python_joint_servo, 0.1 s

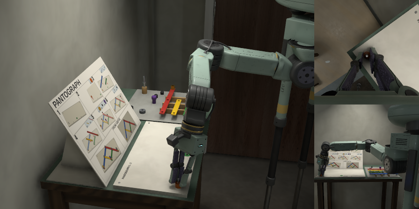R joints 39 101 -93 87 -90 75 45, 861 53 32, 29 3 -96, 8 -100 -1, 17. Torso joints 618. Base. Camera 1481 759 706, -55 -72 -42, -79 61 0
arm.servo_j([0.684, 1.764, -1.629, 1.522, -1.572, 1.306, 0.778])
arm.gripper.move(0.017)
torso.move(0.618)
base.move(0.000, 0.000, 0.000)

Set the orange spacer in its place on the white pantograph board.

arm.servo_j([0.683, 1.767, -1.632, 1.527, -1.578, 1.305, 0.784])
arm.gripper.move(0.030)
